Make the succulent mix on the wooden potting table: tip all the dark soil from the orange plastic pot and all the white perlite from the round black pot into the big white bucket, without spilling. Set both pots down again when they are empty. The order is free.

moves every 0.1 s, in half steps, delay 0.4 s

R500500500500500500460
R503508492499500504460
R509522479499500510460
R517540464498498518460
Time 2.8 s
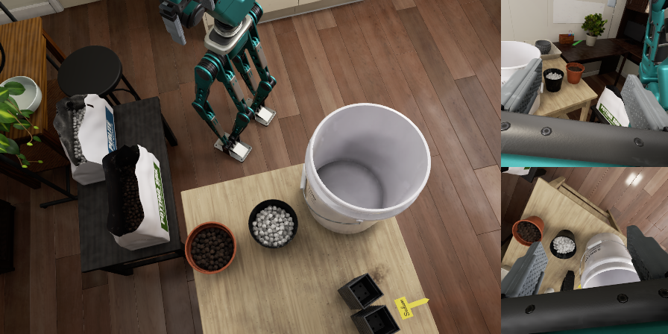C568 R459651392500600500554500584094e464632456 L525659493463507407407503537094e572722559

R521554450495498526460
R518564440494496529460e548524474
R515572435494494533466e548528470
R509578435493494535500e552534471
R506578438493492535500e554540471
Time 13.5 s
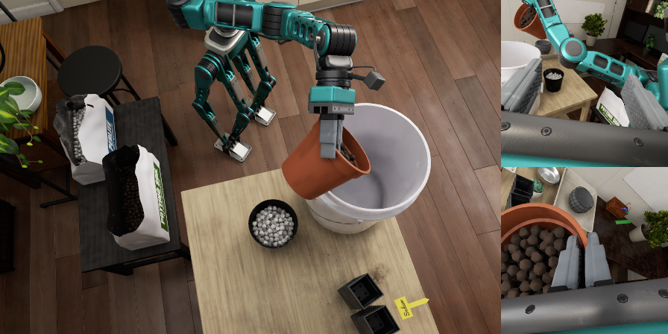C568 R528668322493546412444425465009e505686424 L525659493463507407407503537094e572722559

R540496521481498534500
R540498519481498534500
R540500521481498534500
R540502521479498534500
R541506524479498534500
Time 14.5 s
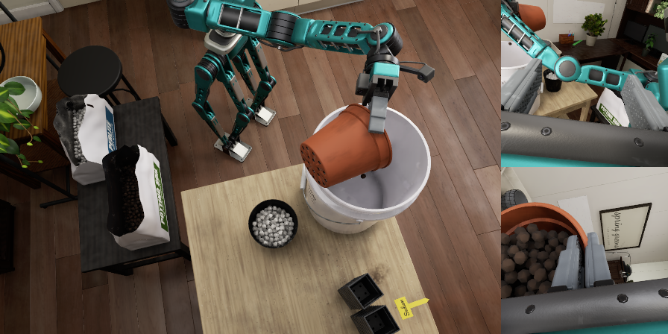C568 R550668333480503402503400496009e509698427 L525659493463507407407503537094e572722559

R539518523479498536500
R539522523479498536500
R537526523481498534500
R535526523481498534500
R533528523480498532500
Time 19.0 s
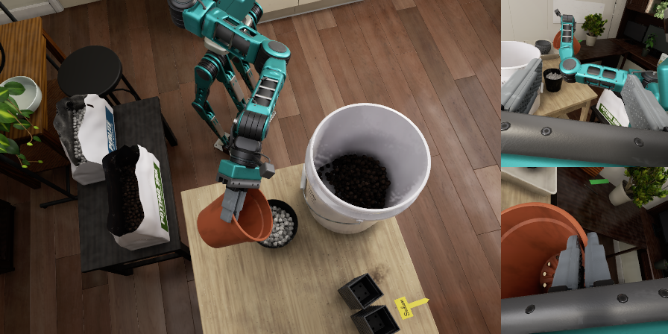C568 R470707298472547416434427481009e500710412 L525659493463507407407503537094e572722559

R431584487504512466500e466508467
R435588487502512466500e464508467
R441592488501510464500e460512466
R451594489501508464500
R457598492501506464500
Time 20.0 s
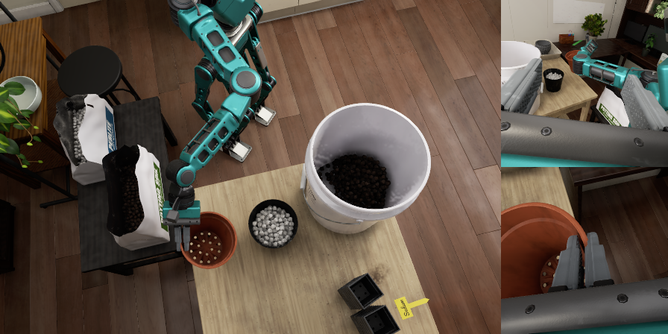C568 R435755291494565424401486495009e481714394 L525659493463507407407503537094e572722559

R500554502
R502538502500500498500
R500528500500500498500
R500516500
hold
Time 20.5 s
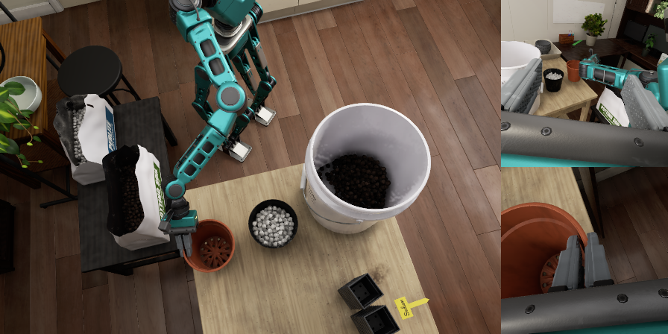C568 R433779291508565424400506495009e471724390 L525659493463507407407503537094e572722559

hold
hold
R500502500500500500517
hold
hold
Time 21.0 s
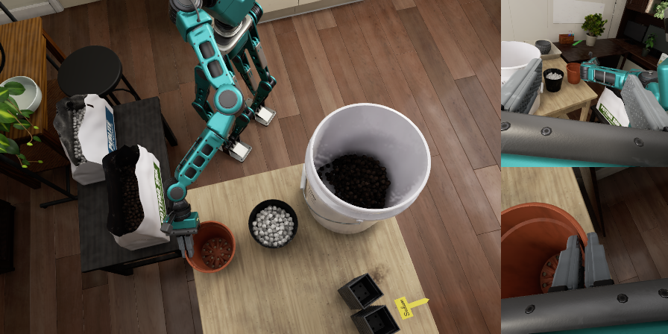C568 R433784291508565425400507495009e469728390 L525659493463507407407503537094e572722559

hold
hold
hold
R500496500
R499480506
R500460514500498500500
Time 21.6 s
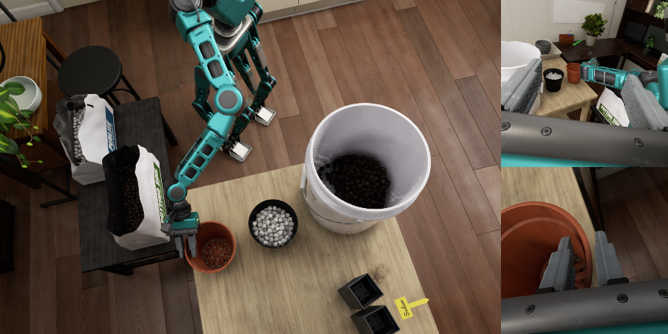C568 R433784291508565425400507495026e469728390 L525659493463507407407503537094e572722559

R503438521
R510426528500496500500
R533430537502490498500
R561442544502484498500
R583466545502480498500
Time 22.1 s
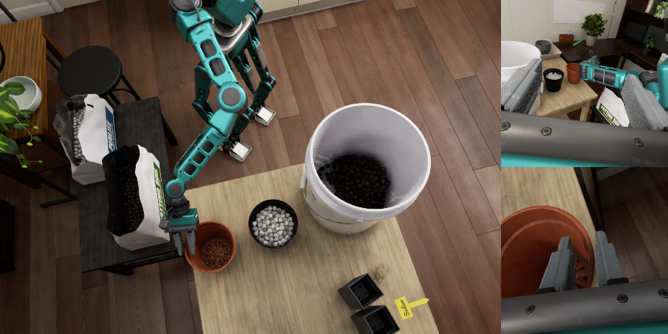C568 R433778293509565425400507495026e471726391 L525659493463507407407503537094e572722559

R597488545502476498506
R601500544502474498500
R599504541500476498500
R590502538500478498500
R578500535500478498500
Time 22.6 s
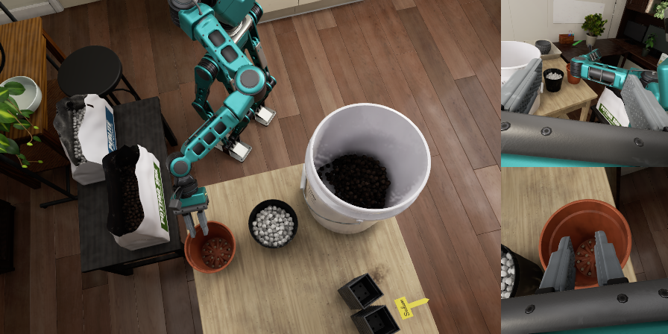C568 R448763304519566427402509482026e485716397 L525659493463507407407503537094e572722559

R559498526500482498500
R542498518500488498500
R521498509
R506500503
hold
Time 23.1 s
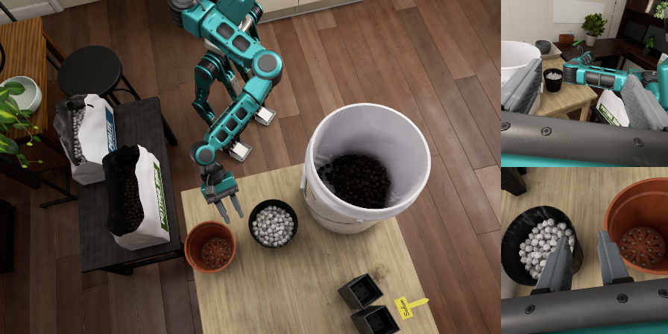C568 R472763315535566433408510461032e496715408 L525659493463507407407503537094e572722559

hold
hold
R507526491500504500489
R517552480500508500500
R523570467500508500500
R524576457
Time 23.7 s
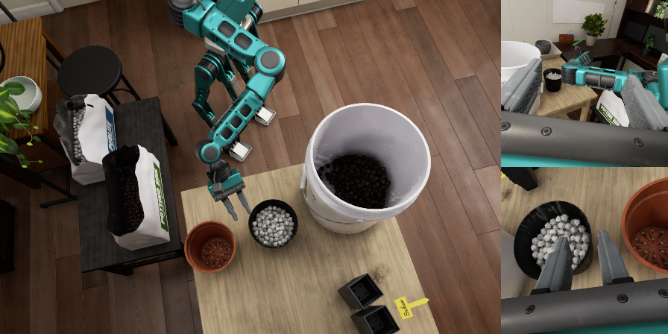C568 R476763316538565435410511458032e498715410 L525659493463507407407503537094e572722559

R520566456500502500500
R513546463500502500500
R510530473
R509520481
R503510490
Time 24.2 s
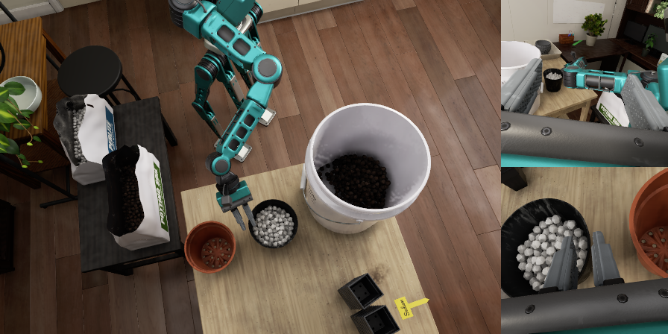C568 R480777310535566433408511462021e495722409 L525659493463507407407503537094e572722559

hold
hold
R500498500500500500479
hold
hold
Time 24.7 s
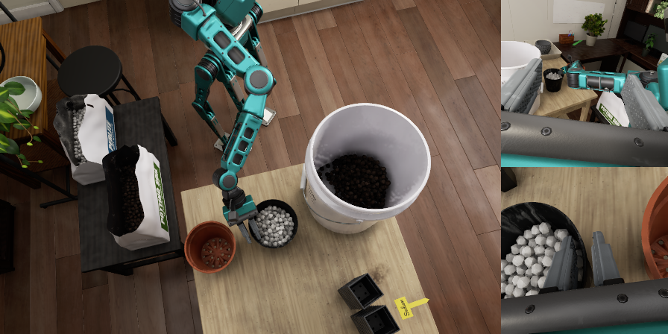C568 R483785303535566433408511463021e490726405 L525659493463507407407503537094e572722559

hold
hold
hold
hold
hold
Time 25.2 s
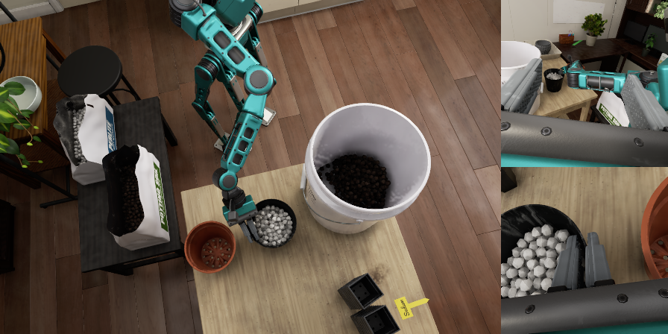C568 R483785303535566433408511463010e490726405 L525659493463507407407503537094e572722559

R500490500
R500474500
R502450498
R500430500
R502410498500498498500
R502398498
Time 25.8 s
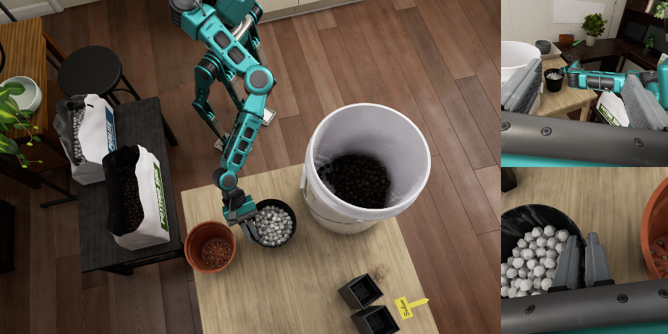C568 R483785303535566433408511463010e490726405 L525659493463507407407503537094e572722559

R502392498500496500500
R503392496
R504392497500498500500
R506394497500496498500
R506394499500496498500
